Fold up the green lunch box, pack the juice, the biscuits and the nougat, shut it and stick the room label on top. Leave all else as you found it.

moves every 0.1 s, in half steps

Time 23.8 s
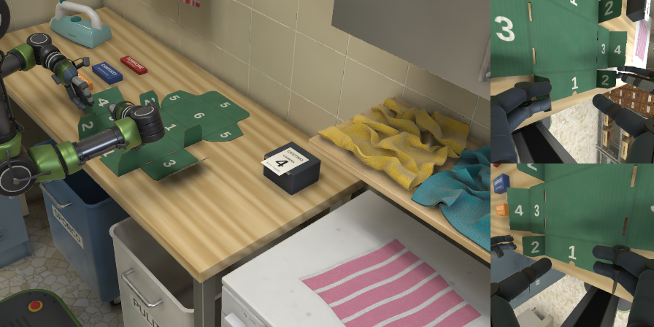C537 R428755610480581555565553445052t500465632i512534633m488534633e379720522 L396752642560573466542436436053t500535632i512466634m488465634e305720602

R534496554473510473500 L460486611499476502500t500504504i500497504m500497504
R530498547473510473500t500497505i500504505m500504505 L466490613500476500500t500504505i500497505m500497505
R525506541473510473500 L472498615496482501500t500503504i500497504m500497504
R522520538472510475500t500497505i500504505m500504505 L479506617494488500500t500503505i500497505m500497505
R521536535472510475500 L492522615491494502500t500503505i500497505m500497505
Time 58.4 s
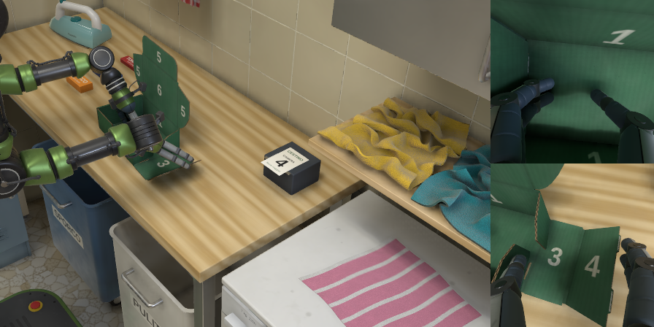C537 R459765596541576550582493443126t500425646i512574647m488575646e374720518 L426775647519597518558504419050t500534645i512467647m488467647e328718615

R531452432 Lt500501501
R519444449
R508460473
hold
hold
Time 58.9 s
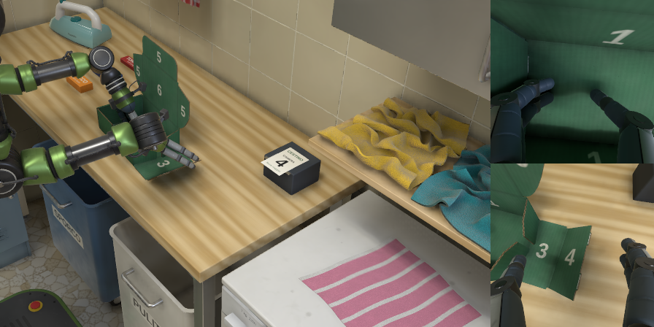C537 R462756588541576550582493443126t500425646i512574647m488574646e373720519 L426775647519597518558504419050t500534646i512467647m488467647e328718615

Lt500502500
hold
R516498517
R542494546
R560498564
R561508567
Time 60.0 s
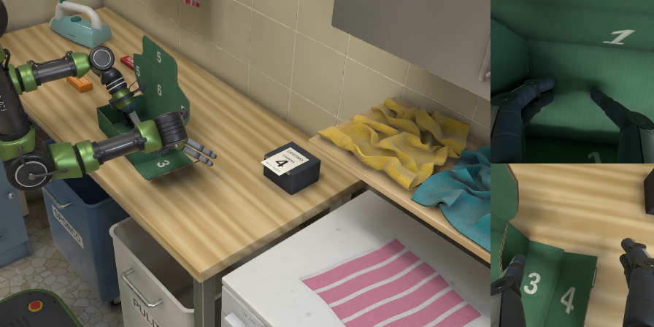C537 R473764602541576550582493443126t500425646i512574647m488574646e387720525 L426775647518597518558504419050t500534645i512467647m488467647e327718615

R467502526 Lm500499500
R470500529
R474500532
R492498512 Lt500502501m500500501
R523498473
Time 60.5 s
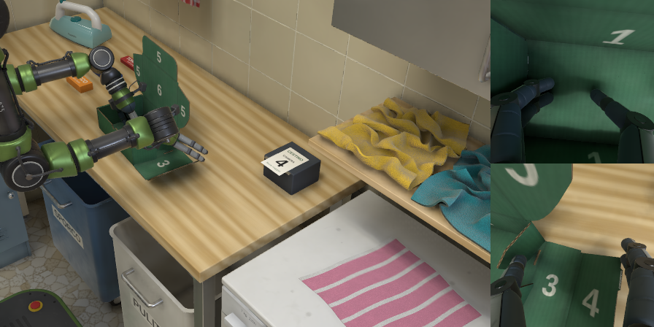C537 R467765607541576550582493443126t500425646i512574647m488576646e385720525 L426775647519597518558504419050t500534645i512467647m488467646e327718615

R544482451t500499500
R549452450
R535442467
R518460482
hold
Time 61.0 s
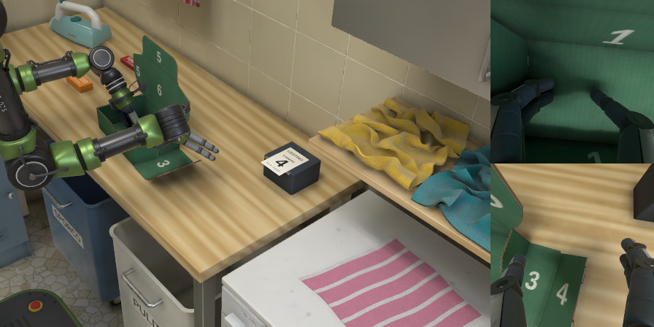C537 R475757599541576550582493443126t500424646i512574647m488574646e388720525 L426775647519597518558504419050t500534646i512467647m488467646e327718615

hold
hold
R514500467505492497500t500501500m500499500
R529502432507484496500t500505501i500497501m500496501
R538504409512476493500t500504500i500497500m500497500
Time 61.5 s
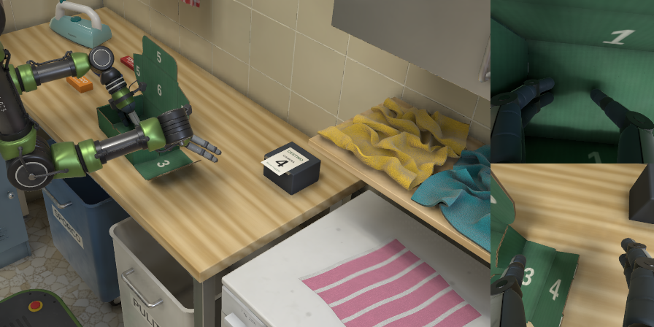C537 R477757593540575553584494446126t500426646i512574647m488573647e389720525 L426775647519597518558504419050t500534646i512467647m488467646e327718615

R540504408515474492500t500502501i500498501m500498501
R538506417515472492500t500504501i500496501m500496501
R535510431515470492500t500503499i500497499m500496499
R531520453510466495500t500502499m500497499 Lm500500501
R525534472503464497500t500501499i500498499m500498499 Lt500503500
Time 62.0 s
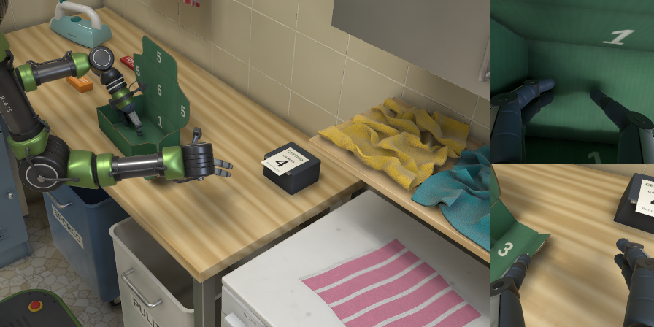C537 R486759576530565570594493466118t500432646i512568647m488567647e400718523 L426775647519597518558504419050t500534646i512467647m488467646e327718615

R519562491498464499500t500503499i500496499m500497499
R513584506496466501500i500496500m500496500
R494576525496476501500t500500499i500499500m500499500
R475552542494486500500t500504501i500496501m500496501 Lm500500502
R458528554t500501500i500499500m500499500
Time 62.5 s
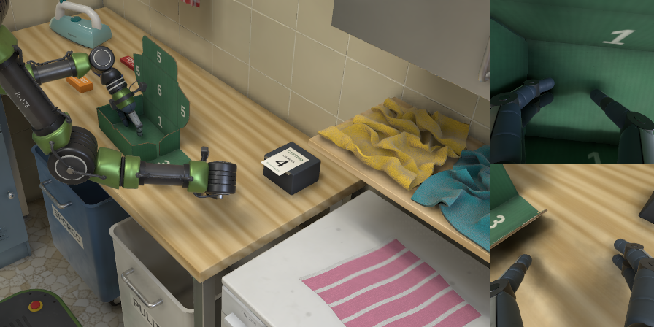C537 R487773579513566574599493489113t500434645i512564647m488564647e414713526 L426775647518597518558504419050t500534645i512467647m488467646e327718615

R455514559496498501500 Lt500503501
R457504560m500501500
R462500555498498499500m500501500
R465500548498498499500
R471496541498498499500
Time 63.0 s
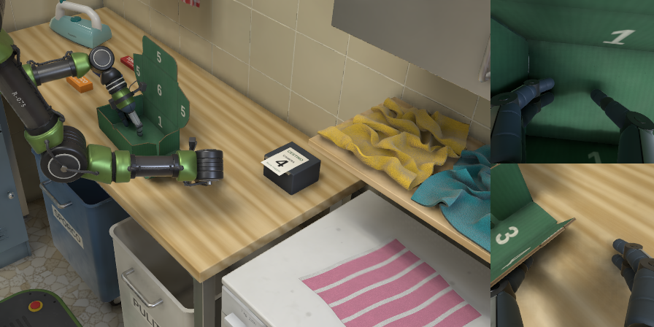C537 R478775591512568572599493490110t500435645i512563647m488563647e407715529 L426775647518597518558504419050t500534646i512467647m488467647e327718615

R476492532498506501500
R482482526498514501500
R484472518500522500500 Lm500500501
R485464514500528500500
R486462512500532500500
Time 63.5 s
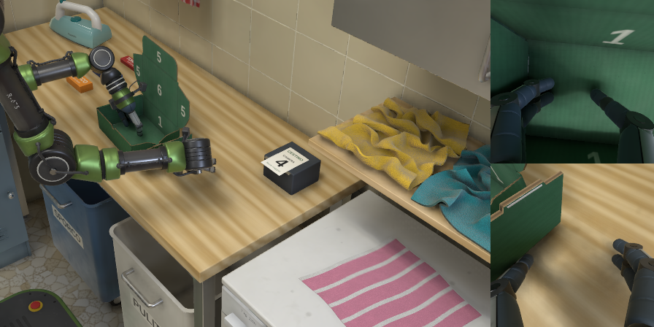C537 R474771596519569569598493480109t500436646i512563647m488563647e399718528 L426775647518597519558505419050t500534646i512467647m488467647e328718615

R483464514502534501500t500498500
R483468516502534501500
R484470518502534501500 Lm500499500
R483472522500536500500
R481476521502538501500t500499499
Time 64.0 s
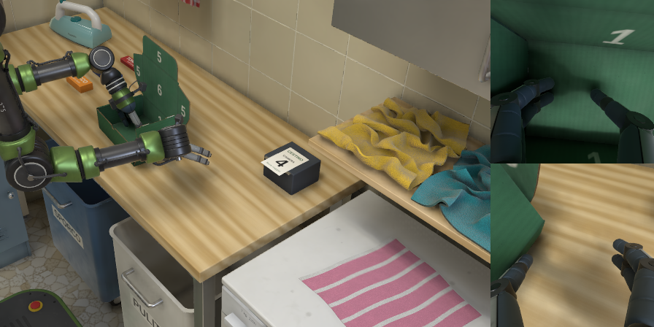C537 R471764600537570562589493455110t500435646i512563647m488563647e387720525 L426775647519597518558504419050t500534646i512467647m488467647e328718615

R480484519505538506500t500499499
R481492515511534512500 Lm500500501
R484500512515530519500
R485506508518526522500
R490506505514518517500
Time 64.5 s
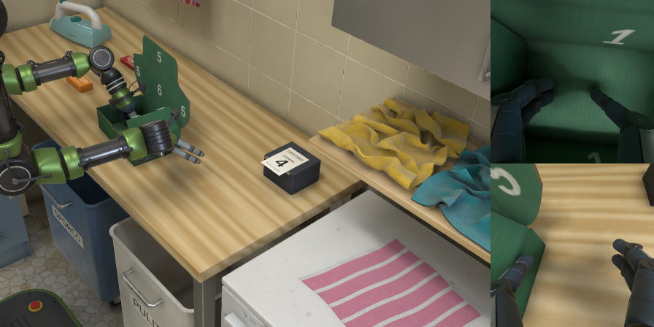C537 R467762603545569556575506434110t500436645i512563647m488563647e379720521 L426775647519597518558504419050t500534645i512467647m488467646e327718615

hold
hold
Rt500498500
hold
R498498501502502501500t500501500i500498500m500497500
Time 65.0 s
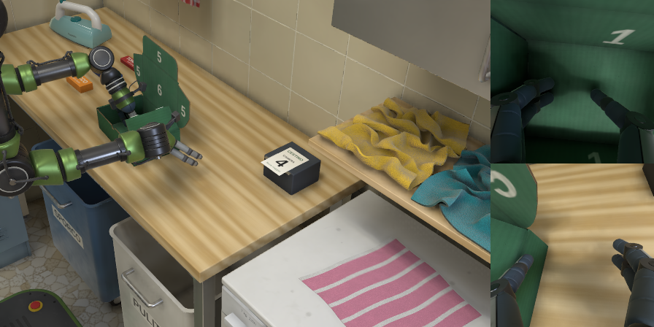C537 R467763603544569557572511431110t500436645i512563647m488563647e378720521 L426775647519597518558504419050t500534645i512467647m488467646e327718615

R495494503508508507500t500504501
R489488507516514515500t500508501i500495501m500495501
R481484513523520522500t500509501i500493501m500494501
R477482520525522522500t500505500i500495501m500496501
R475480526523518520500t500505500i500494500m500494500
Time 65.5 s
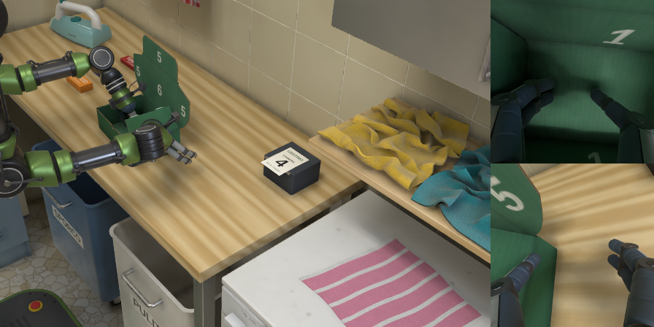C537 R464761606543567560562527426093t500447647i512557648m488557648e375720519 L426775647519597518558504419050t500534645i512467647m488467646e327718615

R476478530524514518500m500496500
R476486530522510517500t500504500i500494500m500494500
R479494527523506515500t500502499i500496500
R485502523519504512500t500505499i500494500m500494500
R488506519517502512500t500502499 Lm500499502
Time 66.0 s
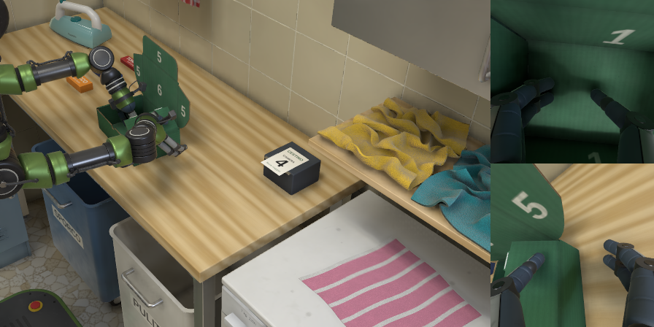C537 R460758612540561568551547428080t500453646i512550647m488551648e373720518 L426775647519597518558504419050t500534645i512467647m488467646e327718615

R488508517515500511500t500506499i500493499m500493499
R488506517515500511500t500498499i500498499m500499499
R488506517515500511500m500499499
R488506517515500511500t500498500i500498500m500498500
R488508519517500512500i500498500
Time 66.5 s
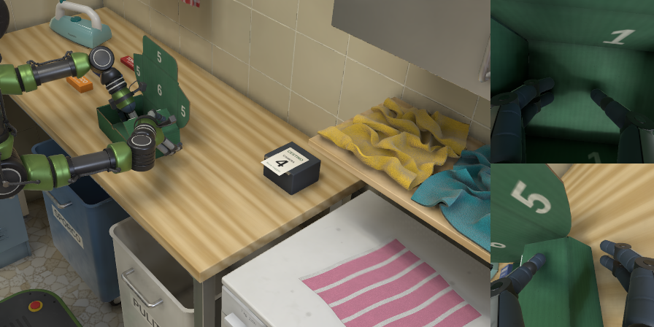C537 R457759616535555576546560435075t500454645i512546646m488546647e374720518 L426775647519597518558504419050t500534646i512467647m488467647e328718615

R485508521517500512500t500504500i500496500m500496500 Lm500499501
R483508522512500508500i500498500m500498500
R483506522503500503500t500507500i500495500m500496500
R486510519488500492500t500510500i500493500m500493500
R489512515476500482500t500507500i500494500m500494500 Lt500502500
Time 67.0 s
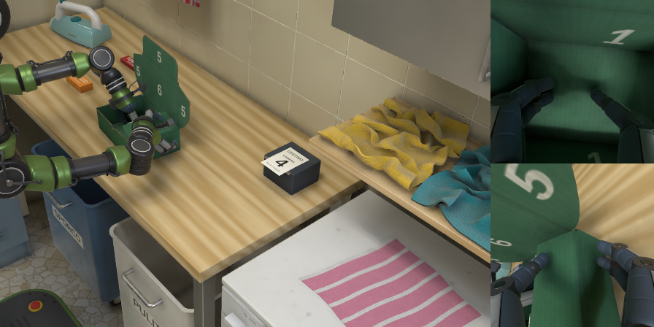C537 R454761621532552579543567439065t500459645i512541647m488542647e375720519 L426775647519597518558504419050t500534646i512467647m488467647e328718615

R491514510468500476500t500509499i500493499m500492499
R493514508466500475500t500503500i500497500m500496500
R494516506465500477500t500504500i500495500m500493500
R494516505467500477500t500504500i500496500m500494500 Lm500499501
R497514503469500478500t500504500i500496500m500494500
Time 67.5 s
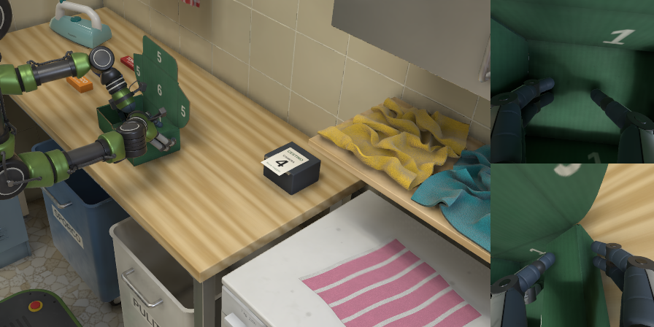C537 R453764622544564564553539425048t500468645i512533646m488535647e374720517 L426775647518597519558504419050t500534645i512467647m488467647e328718615

R497516503470500481500t500504500i500496500m500494500
R499514502474500482500t500504500i500496500m500494500 Lt500502501
R500512500476500482500t500504499i500496499m500494499 Lm500498501
R500512500476500482500t500505499i500495499m500493499
R500512500476500484500t500506499i500495499m500493499
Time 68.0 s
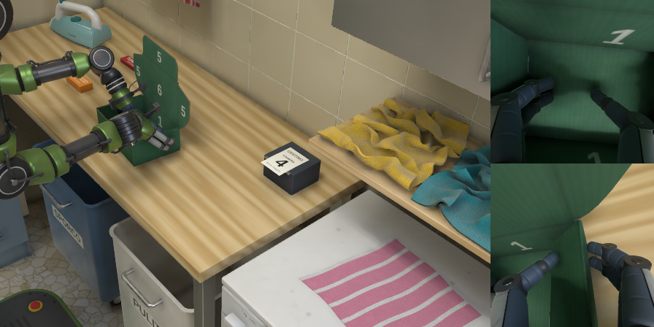C537 R453767622554568550557514419037t500473644i512527646m488529646e375720517 L426775647519597518558504419050t500534646i512467647m488467647e328718615

R501510498479500485500t500506499i500495499m500494499
R501510496481500488500t500506499i500495499m500494499
R501510496483500488500i500494499m500494499
R501508496483500488500t500504500
R502508494485500489500t500504500i500494500m500496500
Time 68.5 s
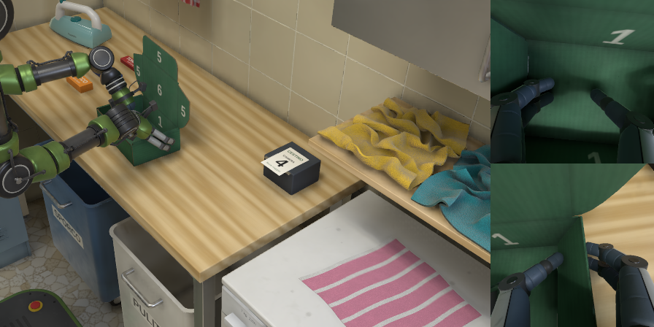C537 R453769621561569539557496418026t500480643i512523645m488522645e376720518 L426775647519597518558504419050t500534646i512467647m488467646e327718615

R504508495485500489500
R504508493485500489500t500504500i500495500m500496500
R504508493485500489500t500505499
R504508493i500496499
hold
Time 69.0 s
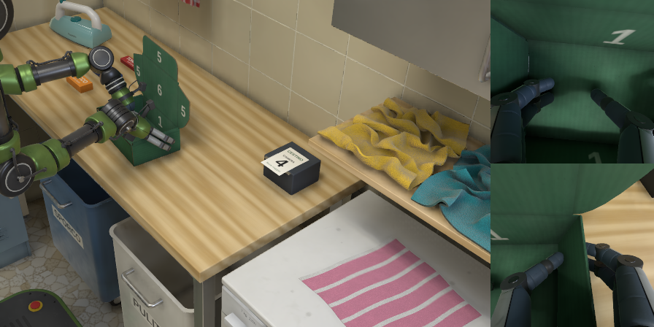C537 R454770621566568532557482420021t500480644i512519645m488518645e377720519 L426775647519596518558504419050t500535646i512467647m488467646e328718615

Rm500499500
Lt500501500
hold
Rt500508498i500496499m500498499
R502506494506498495500t500516494i500489497m500491497 Lm500497501
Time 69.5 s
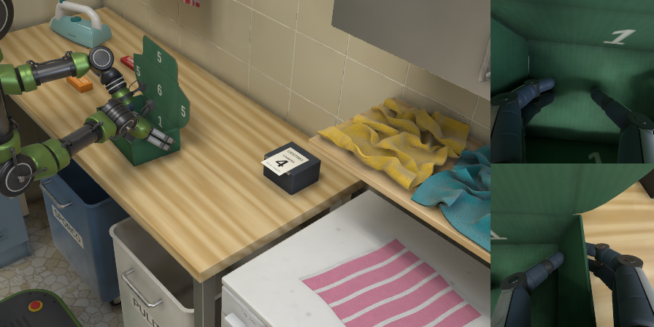C537 R454770620567568531557482420020t500480644i512519645m488517645e377720519 L426775647519597518558504419051t500535645i512467647m488468646e328718615

R502506494513498491500t500517493i500488496m500490496
R502506492521496487500t500518493i500486496m500489497
R500504492522496488500t500518493i500486496m500490497
R500504492516498490500t500519493i500486495m500489497 Lt500501500
R502506494t500520491i500485494m500489496 Lm500497502
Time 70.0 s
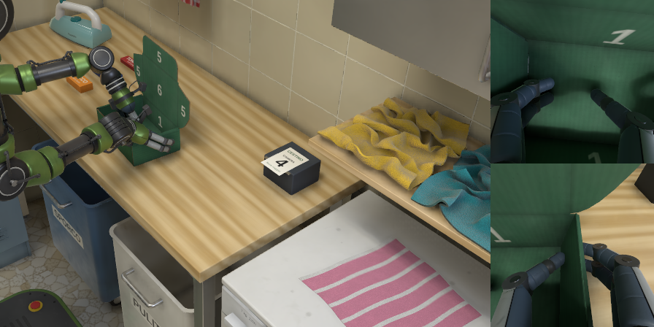C537 R454770620570558541557487419015t500483644i512516645m488513644e374720515 L426775647519597518558504419050t500534645i512467647m488467646e328718615

R501508496t500522491i500485494m500488496
R501512496t500522490i500484493m500487495
R501514496 Lt500500501
R501516496t500522490i500482493m500486495 Lm500496502
R501518496
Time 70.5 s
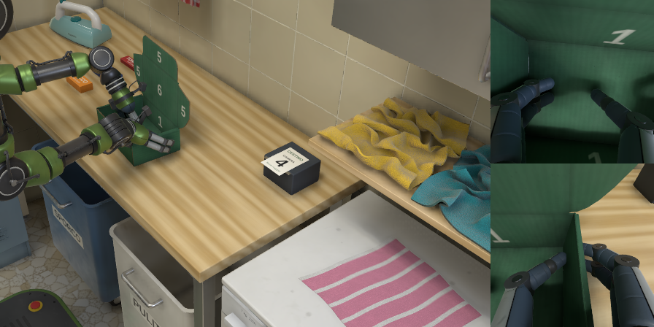C537 R454771620571558540557487419011t500486643i512515645m488513644e374720515 L426775647519596518558504419050t500535646i512467647m488467647e328718615

R501520496
R501520496t500522489m500485494
hold
hold
hold
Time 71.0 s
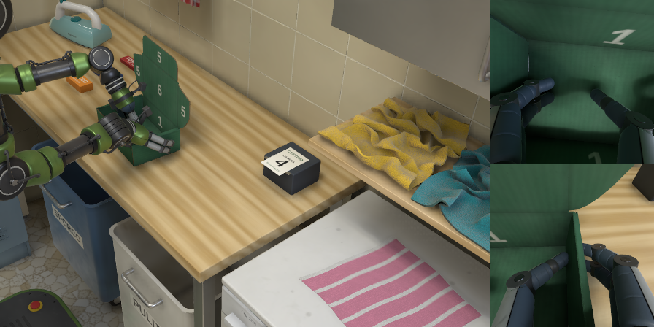C537 R455771620571558539555487418007t500488643i512514645m488512644e375720516 L426775647519596518558504419050t500535646i512467647m488468647e328718615

Lm500495501
Lt500499500
Rt500518491i500485494m500487495
R499520498t500515494i500488496m500490497
R499524498t500512495i500490497m500492498
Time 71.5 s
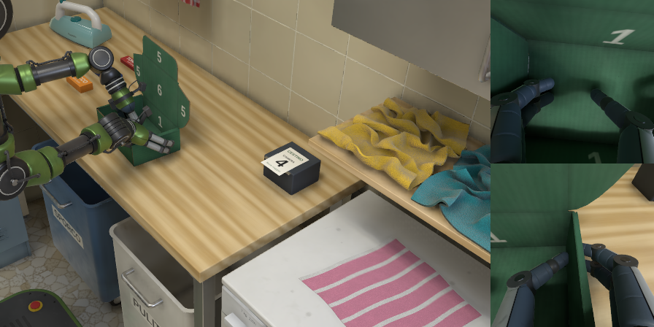C537 R455772620572558538555486418007t500488643i512514645m488512644e375720516 L426775647519596518558504419050t500534646i512467647m488467647e328718615

R499526498t500510496i500491497m500494498 Lt500500499
R499528498t500508497i500492498m500495499 L498514499
R499530498t500506497i500493498 Lm500495501
R499532498t500504498i500494498m500496499
Ri500494498
